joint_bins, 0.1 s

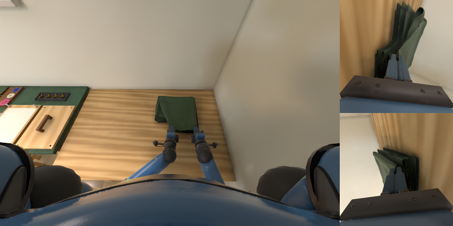R joints -14 -31 120 -24 -29 -63, 436 -170 885, 89 3 -45, -45 -1 -89, 5. L joints -53 -14 109 -52 -56 -28, 439 -12 887, 89 -7 -46, 46 -4 89, 5. Torso joints 695. Base. Head 0 57. Camera 99 0 1607, 54 0 -84, 0 -100 0

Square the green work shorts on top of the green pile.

129 130 131 133 124 122 7 130 129 131 132 126 122 8 128 128 128 128 128 128
